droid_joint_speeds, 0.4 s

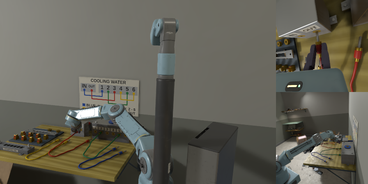R joints -148 -74 -121 56 -122 75 -94, 806 -233 58, 41 -52 -75, -91 -32 -27, 15. Torso joints 538. Base. Camera -356 754 636, 55 -81 -20, -82 -57 2

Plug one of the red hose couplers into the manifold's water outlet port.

[0.00, -0.02, 0.00, -0.08, 0.02, -0.03, -0.06, 1.00, 0.000, 0.000, 0.000, 0.000]
